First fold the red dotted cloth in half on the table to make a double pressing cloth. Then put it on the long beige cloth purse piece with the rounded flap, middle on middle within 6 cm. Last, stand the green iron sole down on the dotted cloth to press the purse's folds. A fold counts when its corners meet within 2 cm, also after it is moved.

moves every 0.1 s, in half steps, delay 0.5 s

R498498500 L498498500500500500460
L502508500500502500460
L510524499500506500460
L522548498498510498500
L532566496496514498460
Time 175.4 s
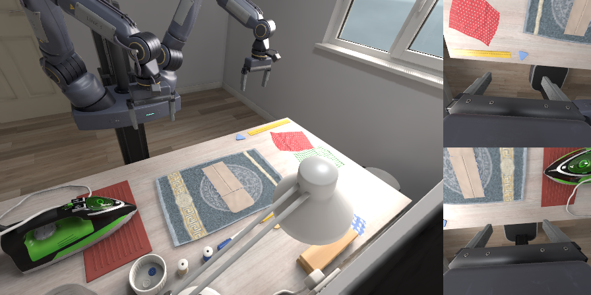C540 R453601397500600500415500448110e384509414 L544596474500600500415500448110e482505510

L540582493496518498460
L543586491498520498460
L546590492498520498473
L546588492496520496500
L544590493496520496500
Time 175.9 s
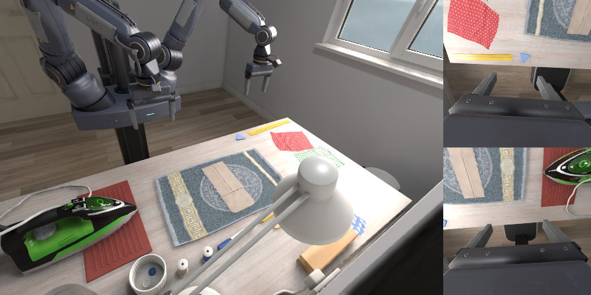C540 R453601397500600500415500448110e385509414 L549607473500600498411499455066e489508507

L543590491496522496500
L544586493496520498500
L540580493496518498500
L534568493498516498500
L524548496498512498500
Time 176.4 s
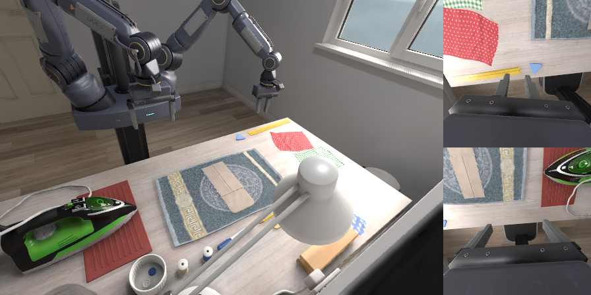C540 R453601397500600500415500448110e384509414 L561629471501600496405499470032e505521501

L512528499498506498500
L504510500
hold
hold
hold
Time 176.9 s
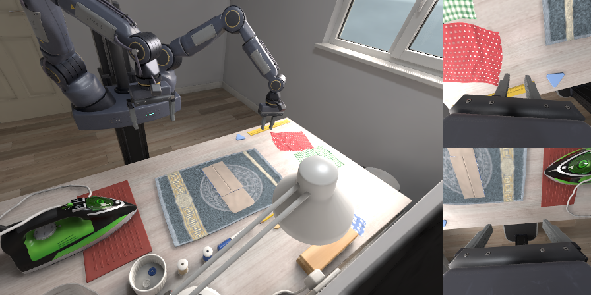C540 R453601397500600500415500448110e384509414 L571648469500600493401499485032e517538498

hold
L496496500
L494494500
hold
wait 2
L518508497496500498500
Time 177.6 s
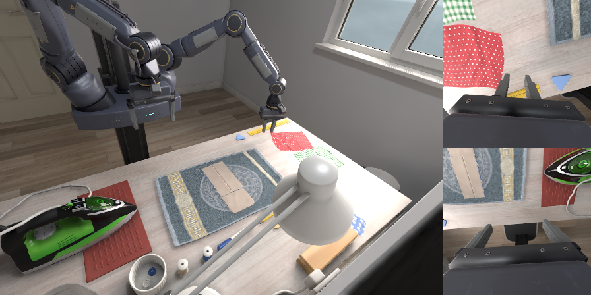C540 R453601397500600500415500448110e384509414 L571650469501600493401500486032e518539498

L538518493490498497500
L555528490484496497500
L561532487482496497500
L547538490486496497500
L526538494
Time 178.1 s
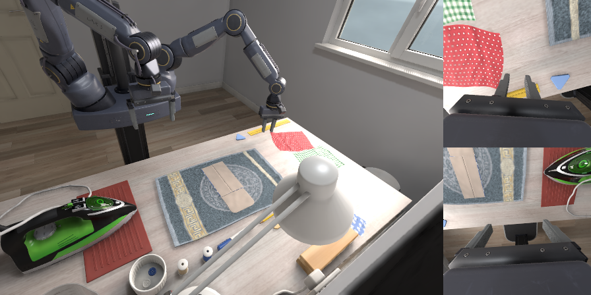C540 R453601397500600500415500448110e384509414 L572650468501600492401500486032e518540498

L508522497
L500506500498500498500
hold
hold
hold
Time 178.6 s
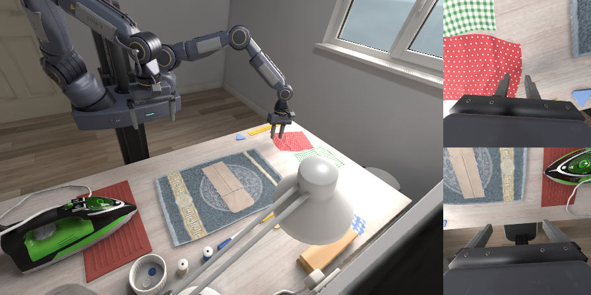C540 R453601397500600500415500448110e384509414 L585659466503598480401500483032e524554501

L496502500
L496504500
L496506500
L498506500
L498508500
L498498500
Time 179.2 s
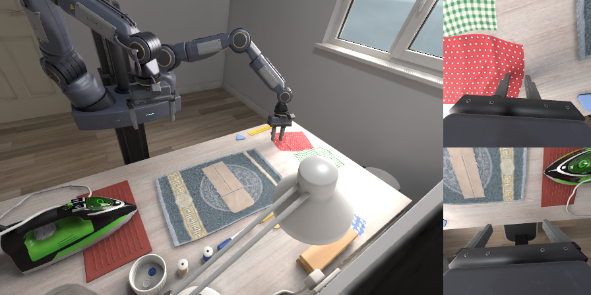C540 R453601397500600500415500448110e384509414 L585660466504598479401500483032e525555501

hold
L498498500
hold
hold
hold
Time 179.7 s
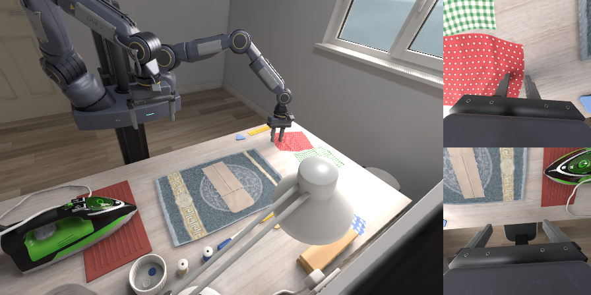C540 R453601397500600500415500448110e384509414 L585662466504598480401500483032e525556501

L498500502
L498504502500500500492
L496504500
L494504500500500500484
L492504501
L490504501500500502493
L490504499
L490504499500500502495
L490504499500500502495
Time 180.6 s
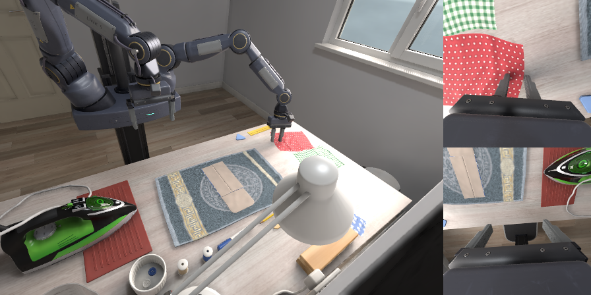C540 R453601397500600500415500448110e384509414 L585662466504598480401501483023e525556501

L490504501
hold
hold
L494504500
hold
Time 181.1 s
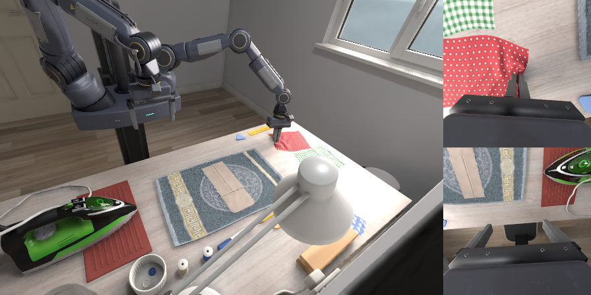C540 R453601397500600500415500448110e384509414 L584662466504598480401501483002e525555501

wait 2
L479492492
L465482483500498500500
L448478470498492500500
L435484465500486500500
L427488460500484500500
L431488461500484500500
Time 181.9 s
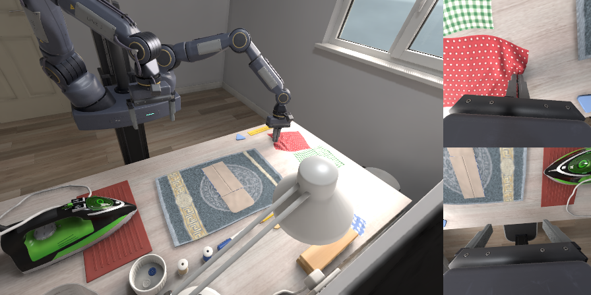C540 R453601397500600500415500448110e384509414 L582662465503598480401500483002e524554501

L454478471500486500500
L483466487500488500500
L516460503
L543460517
L560466523
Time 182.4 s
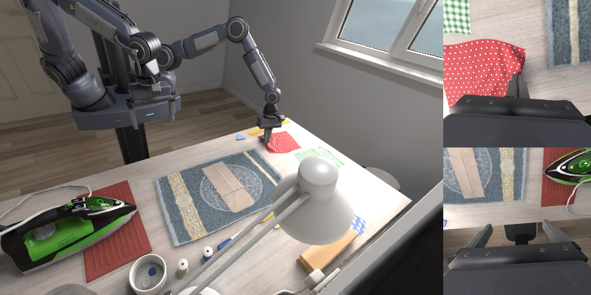C540 R453601397500600500415500448110e384509414 L567658456506598480404500472002e519542496

L562472523
L554478520
L541484515
L521490508
L506496504
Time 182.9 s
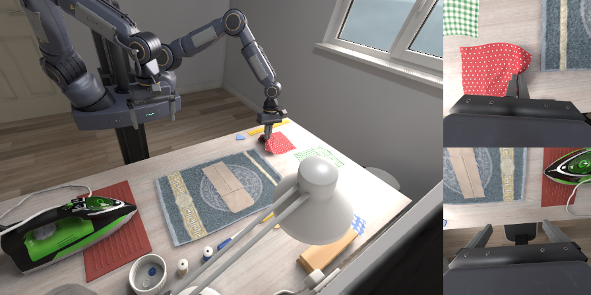C540 R453601397500600500415500448110e384509414 L574649458507598480405500467002e517539496

hold
hold
hold
hold
hold
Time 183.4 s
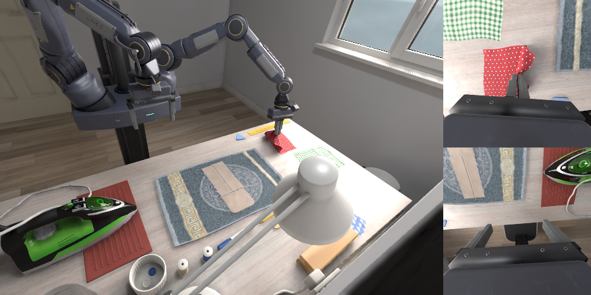C540 R453601397500600500415500448110e384509414 L582647460507598480405500468002e519543498

hold
L513502511
L528508522
L540516529
L544522529
L540528527
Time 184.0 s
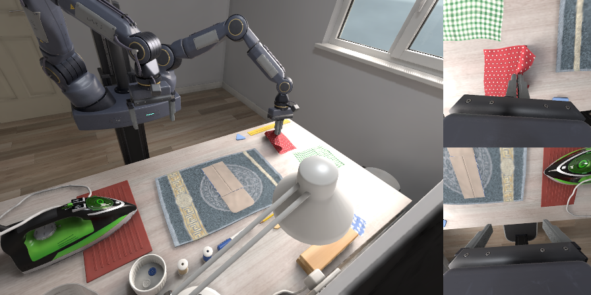C540 R453601397500600500415500448110e384509414 L582647460507598480405500468002e520543498

L534532519
L523534512
L515532507
L504518504
hold
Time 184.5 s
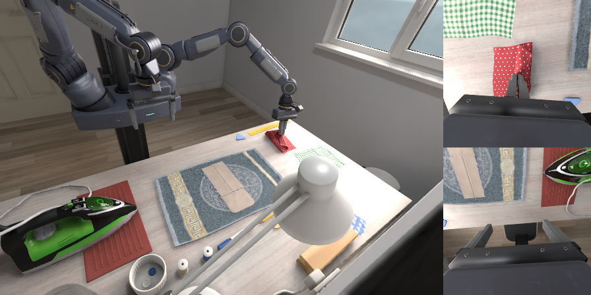C540 R453601397500600500415500448110e384509414 L591651466506598480405500468002e524553499

hold
hold
hold
L504498500500502500500
L508498499500506500500
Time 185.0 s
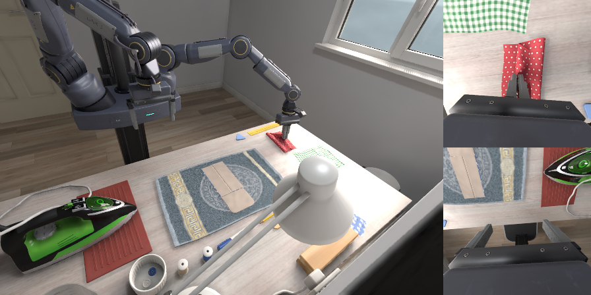C540 R453601397500600500415500448110e384509414 L595658468507598480405500468002e526561499

L510500499500506500500
L508500501500506500531
L504500502
hold
hold
L498498500
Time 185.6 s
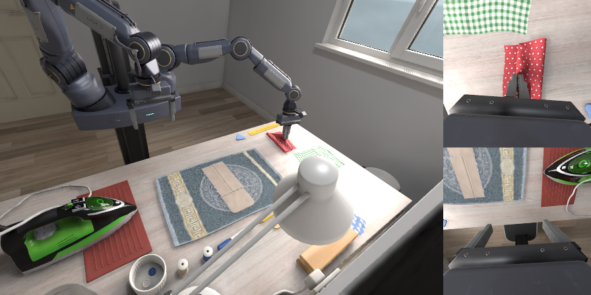C540 R453601397500600500415500448110e384509414 L597658468506598480405500470002e527564498

hold
L500498500
L515490507
L529480512
L523466516500492500500
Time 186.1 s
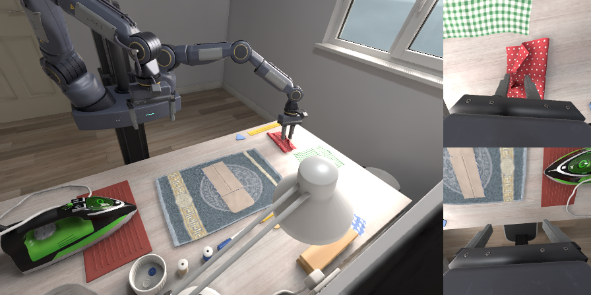C540 R453601397500600500415500448110e384509414 L598659468506598480404500472033e527565498

L509456513502482502500
L497460512502470504500
L493476511502464504500
L491490513502462504500
L493494515502462504500
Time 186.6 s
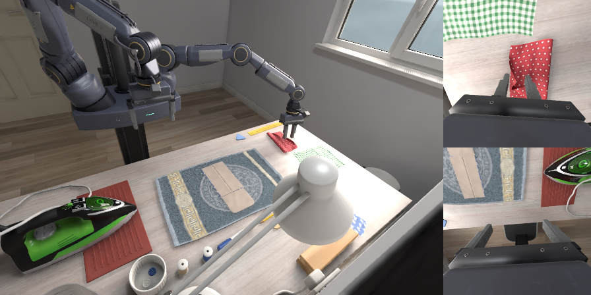C540 R453601397500600500415500448110e384509414 L602656469506598480404500471033e527569498

L493496515502462504500
L491496515502462506500
L491496513502462506500
L491496513502462506500
L491496513502462504500
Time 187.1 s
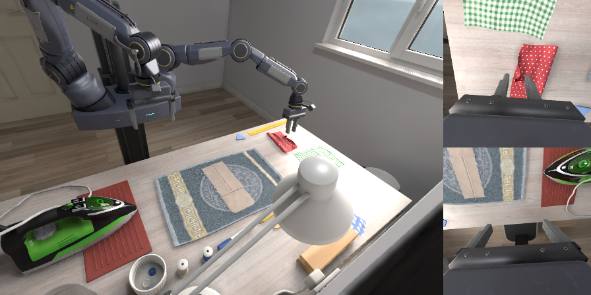C540 R453601397500600500415500448110e384509414 L602650473507598484416497446033e526562498

L491496515502462504500
L489496513502462504500
L491496513502462504500
L491494513502462506500
L491496515502462506500
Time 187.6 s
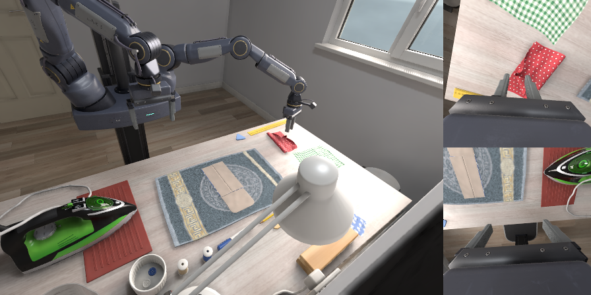C540 R453601397500600500415500448110e384509414 L601650476507599489440495420033e525559497

L491496513502462504500
L489496513502462504500
L491496513502462504500
L491496515502462506500
L491496513502462506500
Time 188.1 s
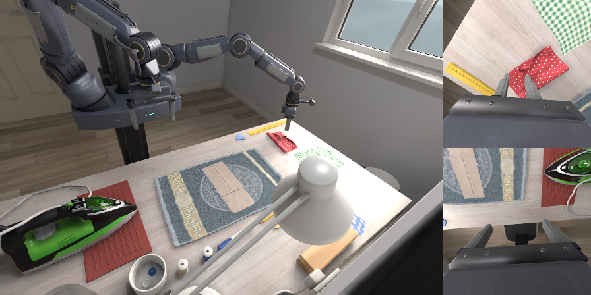C540 R453601397500600500415500448110e384509414 L599649480506600493471496404033e525557495

L491496513502462506500
L489496511502464504500
L491496511502466504500
L493496509502472504500
L495498508502480502500
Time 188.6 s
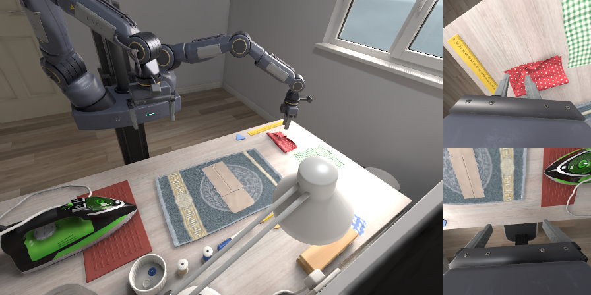C540 R453601397500600500415500448110e384509414 L597649483503600497505497400033e525557494

L494498504
hold
hold
hold
L497502482498500500467
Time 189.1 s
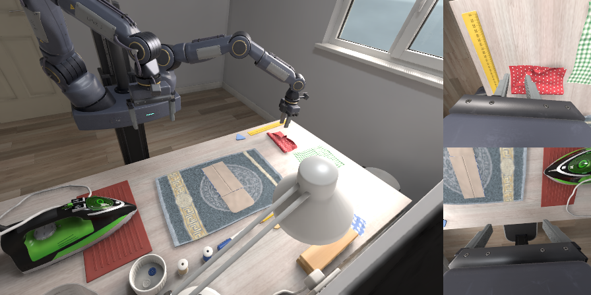C540 R453601397500600500415500448110e384509414 L596649485500600500534500406033e524557493

L495506462
L493512438
L492514428
L494520422
L495522432
L495534456
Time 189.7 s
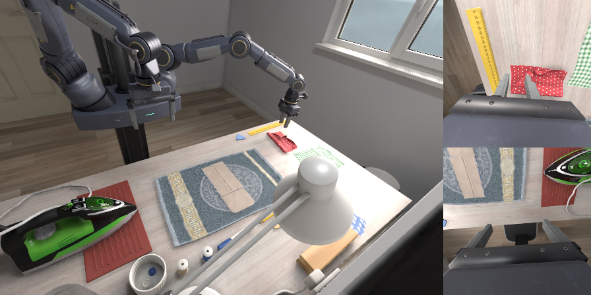C540 R453601397500600500415500448110e384509414 L595649483500600500536500407033e524558491

L497538484
L497530514
L498514532
L499502540
L499498542
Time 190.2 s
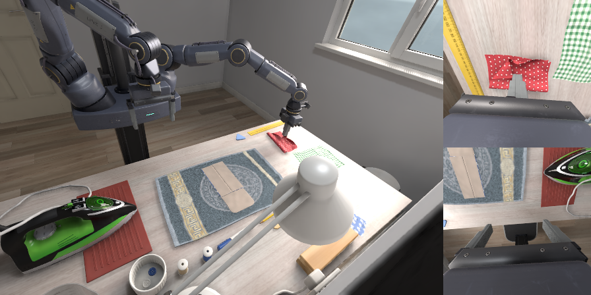C540 R453601397500600500415500448110e384509414 L594655466500600500536500407000e524565483

L499498544
L500496546
L500496548
L500496546
L500496546
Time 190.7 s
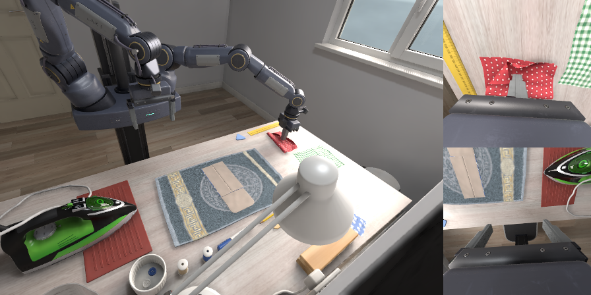C540 R453601397500600500415500448110e384509414 L594661471500600500536500407000e525567486

L499488544500500500533
L498468528
L497446512
L498442496
L495452492
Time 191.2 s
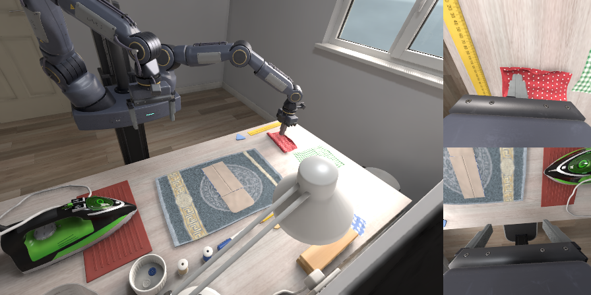C540 R453601397500600500415500448110e384509414 L595660483500600500536500407000e526564492

L495472492
hold
hold
hold
hold
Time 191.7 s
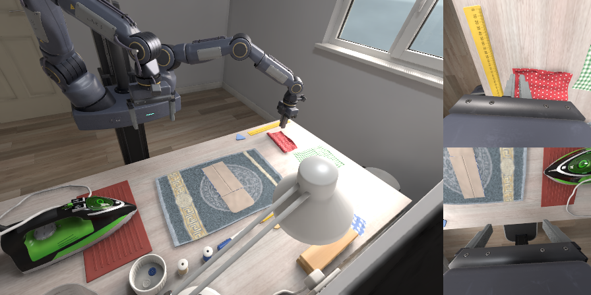C540 R453601397500600500415500448110e384509414 L595651487500600499536499407023e525557494

hold
L484508495498496498500
L471520490498494498500
L461530485496492496500
L461534485496490496500
L471538488496492498500
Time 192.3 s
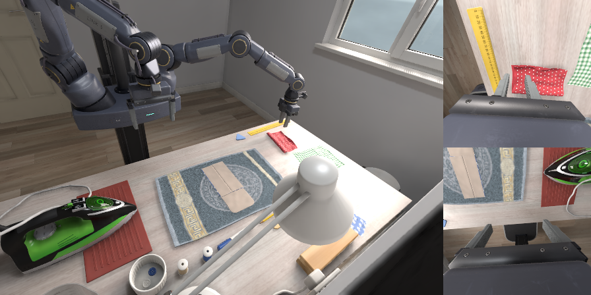C540 R453601397500600500415500448110e384509414 L595649486500600500536500407033e524556494

L486536495
L494532500
L496528500
L498516500
L498504500500500500489
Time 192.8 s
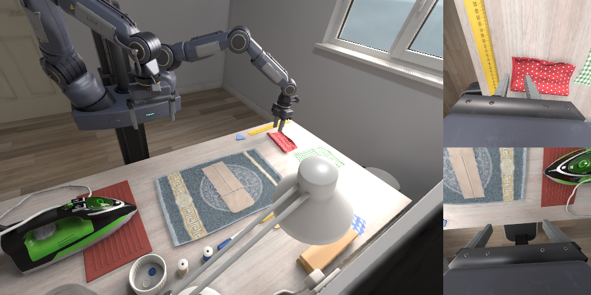C540 R453601397500600500415500448110e384509414 L587657483502600497542496409033e523552493

L498502498
L500502496500500500483
L502502494
L501502492498500498477
L500502496
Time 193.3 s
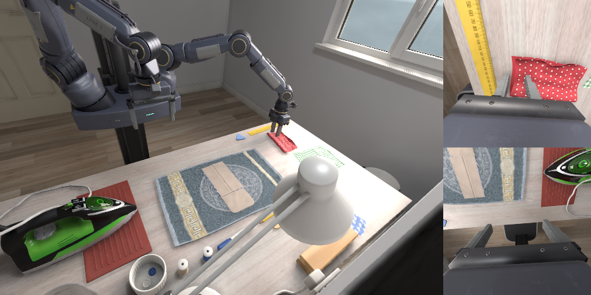C540 R453601397500600500415500448110e384509414 L587662483502600496542496409033e524556492

L498502496500500500496
L500502494
L500502494500500500495
L500502494
L500502494
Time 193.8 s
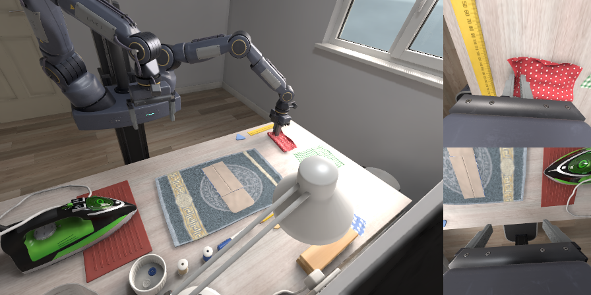C540 R453601397500600500415500448110e384509414 L587662482502600496542495410012e524556492

L500502494
L500502494
hold
hold
L496502498
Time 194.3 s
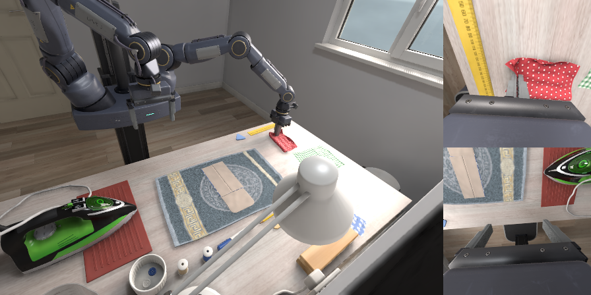C540 R453601397500600500415500448110e384509414 L588662480502600496543495410002e524557491

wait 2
L496500500
L496486500
L496468500
L498446500
L500434498
L501426490
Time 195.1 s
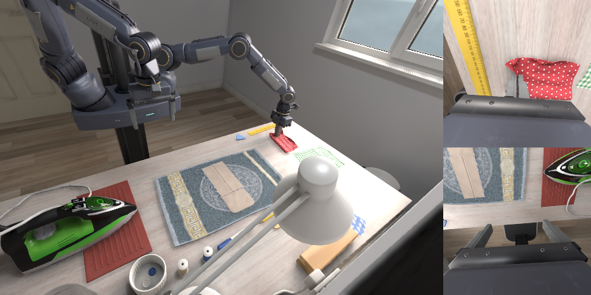C540 R453601397500600500415500448110e384509414 L589662479502600496543495410002e524557491

L505428484
L505438486
L503454490
L500476496
L500488498
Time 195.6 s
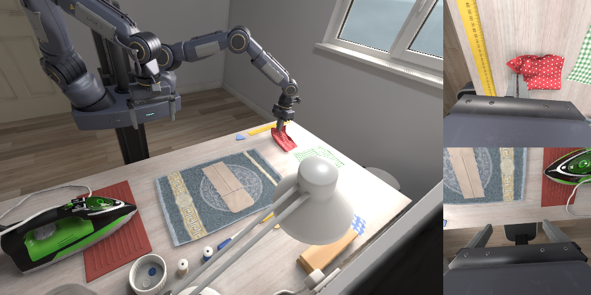C540 R453601397500600500415500448110e384509414 L589650478502600496542495410002e522549491

hold
hold
hold
hold
R491502493500506498470 L496478496
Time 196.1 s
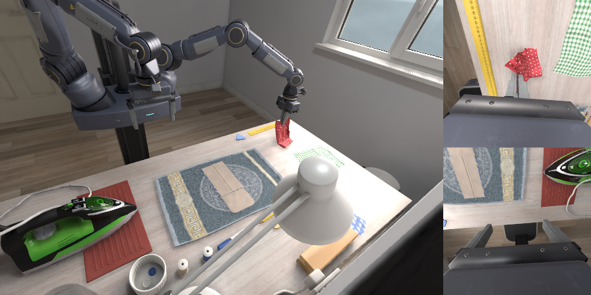C540 R453601397500600500415500448110e384509414 L590640476502600496542495410002e520545490

R485504483500514496500 L493454492496500498500
R478506474498522494500 L491422485492500497500
R473508468497528492500 L488404477490500495500
R471510462497534492500 L479404456490500495500
R469512460499534492500 L465424435490500495500
R469512458497534492500 L451454415492498497500
R467512458497534492500 L445478406494498496500
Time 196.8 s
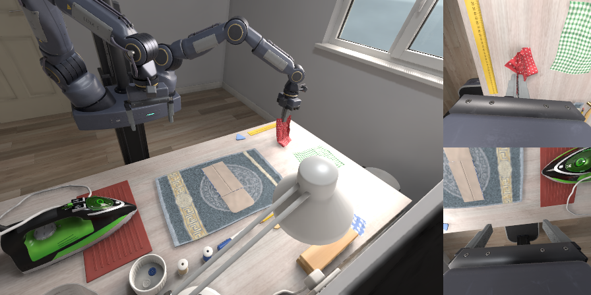C540 R451603393502600499409502458090e382508414 L589630474504600492542491410002e517540491

R467512456497536492500 L440492398494498496500
R467512458497536490500 L440496398494498496500
R469510458497536490500 L440496398492498497500
R467512458497536492500 L442496402492498497500
R467512456497536492500 L442496398494498496500
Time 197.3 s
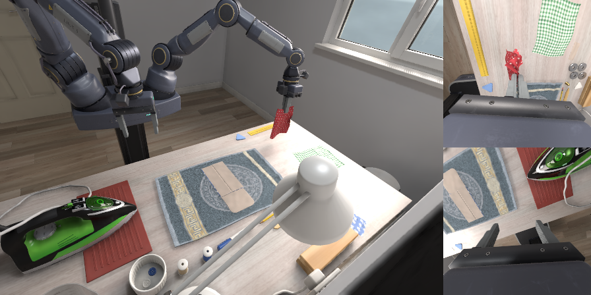C540 R444606383508600496402507484080e377507413 L580616457507599486543484411002e508527489

R467512458497536490500 L442496398494498496500
R469510458497534490500 L442496402494498496500
R467510458497536492500 L440496400494500496500
R467512458497536492500 L440496400494500496500
R467512458497536492500 L442496400492498497500
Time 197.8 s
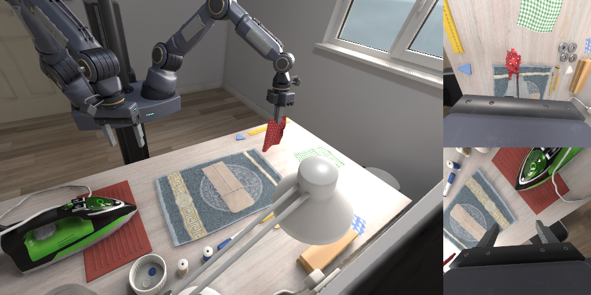C540 R436609372513599490402515516080e373506413 L565616431510597480544477413002e500522480

R467512456497534492500 L440496400492498497500
R467510458497534492500 L442496400494498496500
R467510458497536492500 L442496398494498496500
R467512458497536492500 L442496398494498496500
R469512456495536490500 L444496404492498497500
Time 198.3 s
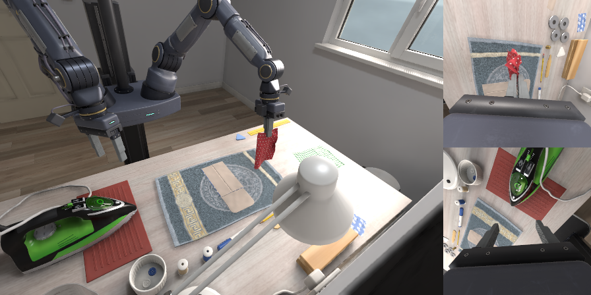C540 R428612361517597484414522545080e371506412 L551615405514596475544472415002e493521468

R467510456495534490500 L447496410
R469508462497532492500 L459496431494500498500
R473508466498530494500 L470496452496500498500
R478508474498524494500 L486496477
R483506481500518496500
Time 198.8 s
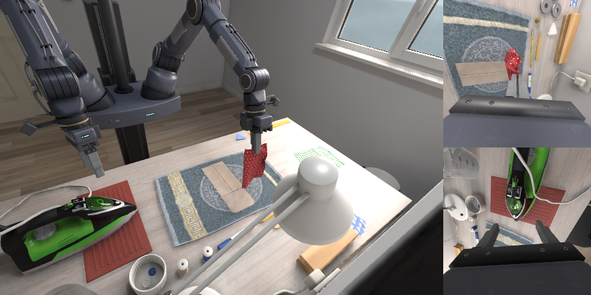C540 R419616349518595475437531571080e372507410 L535615377517594470545465418002e485525454

R489502491500510498500 L500498502
hold
R500498502
hold
hold
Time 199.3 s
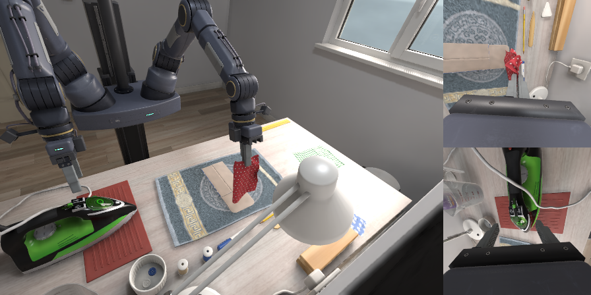C540 R413618341516594470455534583080e373509408 L530614368518593468545463418002e481528448

hold
L500498504
R498496504 L500500504
hold
hold
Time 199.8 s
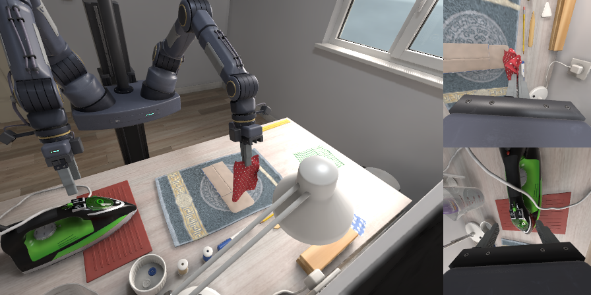C540 R413618341516594470455534583080e373509408 L530615368518593468545463418002e481528448

hold
hold
hold
hold
hold
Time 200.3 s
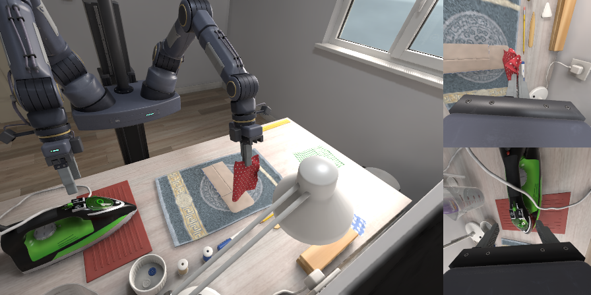C540 R413618341516594470455534583080e373509408 L530615368518593468545463418002e481528448

hold
L495514510498498498500
L489530519496498498500
L484546529494500496500
L481552536494500496500
L477558544
L474558548498500498500
L474556550498500498500
L472556550496500498500
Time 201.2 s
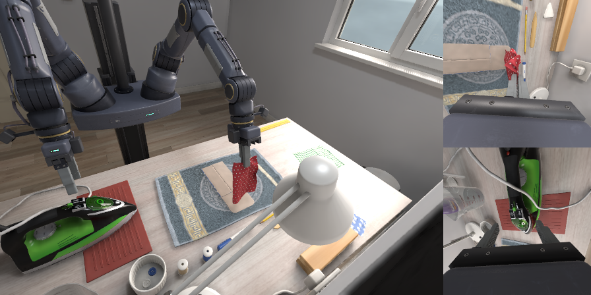C540 R413618341516594470455534583080e373509408 L529619370519592466545461419002e481527449

L472556550
L472556548498500498500
L471552546498500498500
L472550548498500498500
L474546548496500498500
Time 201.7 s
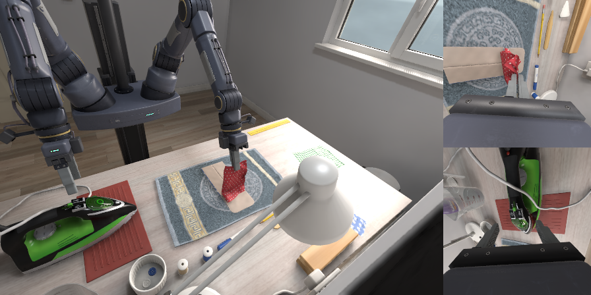C540 R413618341516594470455534583080e373509408 L523634381521591463544458421002e481526451

L474546548496500498500
L473542546
L475536544498500500500
L479526540
L482516531500500500511
